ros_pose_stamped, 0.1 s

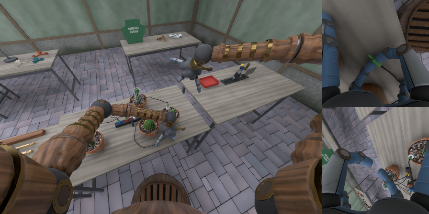R 770 -147 438, 59 9 -80, -59 73 -35, 25, tips 0 -22 163, 146 0 157, 0 22 163, -146 0 157. L 514 -52 6, 0 -1 -100, -77 -64 0, 8, tips 0 14 162, 130 0 171, -1 -14 161, -134 0 168. Base. Camera 114 1 887, 63 2 -77, 3 -100 0
right_pose: {position: {x: 0.7695, y: -0.1467, z: 0.4379}, orientation: {x: -0.361, y: 0.877, z: -0.076, w: 0.306}}
right_gripper: {position: 0.0246}
right_thumb: {thumb_x: 0.0000, thumb_y: -0.0224, thumb_z: 0.1628}
right_index: {index_x: 0.1462, index_y: 0.0000, index_z: 0.1572}
right_middle: {middle_x: 0.0002, middle_y: 0.0218, middle_z: 0.1627}
right_ring: {ring_x: -0.1460, ring_y: 0.0001, ring_z: 0.1574}
left_pose: {position: {x: 0.5136, y: -0.0515, z: 0.0058}, orientation: {x: 0.906, y: -0.423, z: 0.003, w: 0.003}}
left_gripper: {position: 0.0081}
left_thumb: {thumb_x: 0.0000, thumb_y: 0.0138, thumb_z: 0.1619}
left_index: {index_x: 0.1295, index_y: 0.0000, index_z: 0.1706}
left_middle: {middle_x: -0.0005, middle_y: -0.0139, middle_z: 0.1610}
left_ring: {ring_x: -0.1336, ring_y: -0.0003, ring_z: 0.1678}
base: {forward: 0.0000, left: 0.0000, turn_left: 0.000}

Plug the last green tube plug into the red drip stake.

right_pose: {position: {x: 0.7694, y: -0.1466, z: 0.4381}, orientation: {x: -0.362, y: 0.877, z: -0.076, w: 0.306}}
right_gripper: {position: 0.0253}
right_thumb: {thumb_x: 0.0000, thumb_y: -0.0225, thumb_z: 0.1630}
right_index: {index_x: 0.1468, index_y: 0.0000, index_z: 0.1574}
right_middle: {middle_x: 0.0002, middle_y: 0.0226, middle_z: 0.1624}
right_ring: {ring_x: -0.1455, ring_y: 0.0001, ring_z: 0.1577}
left_pose: {position: {x: 0.5138, y: -0.0512, z: 0.0251}, orientation: {x: 0.906, y: -0.422, z: -0.001, w: 0.001}}
left_gripper: {position: 0.0000}
left_thumb: {thumb_x: 0.0000, thumb_y: 0.0071, thumb_z: 0.1573}
left_index: {index_x: 0.1292, index_y: 0.0000, index_z: 0.1706}
left_middle: {middle_x: 0.0005, middle_y: -0.0049, middle_z: 0.1559}
left_ring: {ring_x: -0.1265, ring_y: -0.0003, ring_z: 0.1723}
base: {forward: 0.0001, left: 0.0000, turn_left: 0.000}
